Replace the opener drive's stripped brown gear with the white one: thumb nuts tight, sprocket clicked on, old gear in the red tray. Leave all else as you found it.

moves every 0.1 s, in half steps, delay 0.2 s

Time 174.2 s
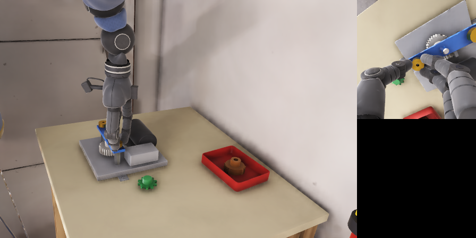C525 R468605439500600500524500597014t500480676i515517678m485517677e476472341

R498496502500542500500t500499500i500501500m500501500
R498496502500520500500t500498500i500502500m500502500
Rt500497500i500504500m500504500
R498498500500502500500
R498498500t500499499
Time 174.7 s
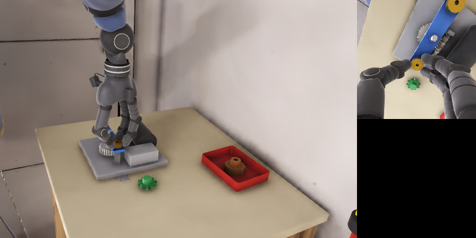C525 R468605439500600500558500582020t500477676i515520678m485520678e477473341

Ri500503500m500502500
R496498503500496500500t500499500m500502500
R496496503500482500500e498498498
R498496500500462498500t500499501
R498496500500436498500m500501500e497498496
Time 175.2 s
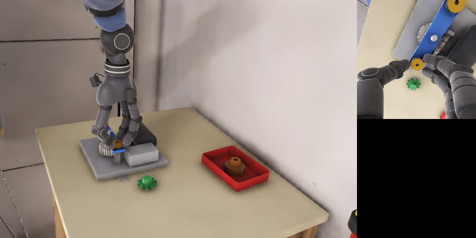C525 R468605439500600500556500583025t500476676i515523678m485523678e477473340

R498496500500416500500
R500496502500406500500e497498496
R500498502500404500500
R500498502500404500500e496496499
R498498502500404500500
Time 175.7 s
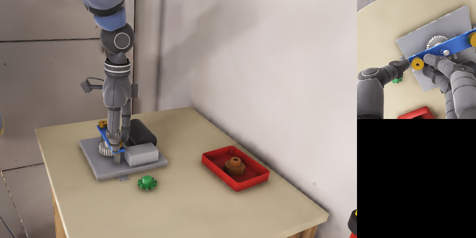C525 R468605439500600500490500600026t500475677i515524678m485524678e476471341

R498498502500404498500e498498498
R498498502500404498500
R498498502500404500500e498498498
R499498504500404500500
R499498504500404500500e498496498
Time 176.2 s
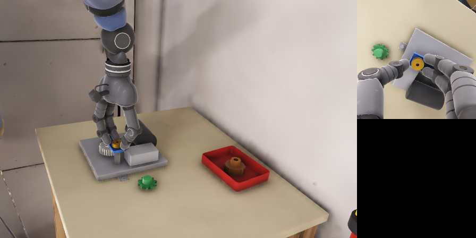C525 R468605439500600500411500546026t500475677i515524678m485524678e475470342

R498498502500404500500
R496498503502404500500e497498496
R496498503502404500500
R496498503500404500500e498496500
R496498503500404500500
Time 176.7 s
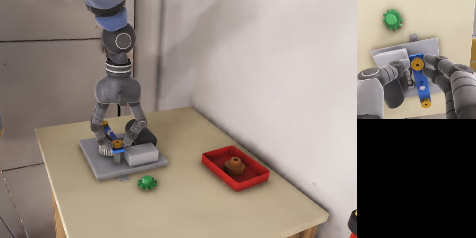C525 R468605440500600500406500467026t500475677i515524678m485524678e475469343

R496496503500402498500e496496499
R496496503502404498500
R496498503500404500500e498496498
R496498503500404500500
R496498503500406500500e498496498
